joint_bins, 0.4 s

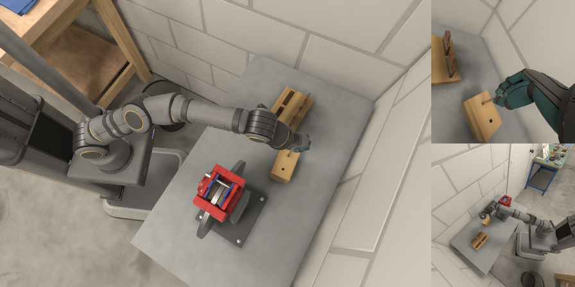R joints -17 52 -46 41 46 61 -19, 686 25 135, 0 0 -100, 100 9 0, 5, tips 13 31 105, 20 48 105, 5 49 105. Torso joints 360. Base. Camera 554 -234 846, -12 33 -94, 99 12 -9

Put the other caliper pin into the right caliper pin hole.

74 75 98 208 110 137 99 0 128 129 128 128 127 128 128 128 128 128 128 128 128
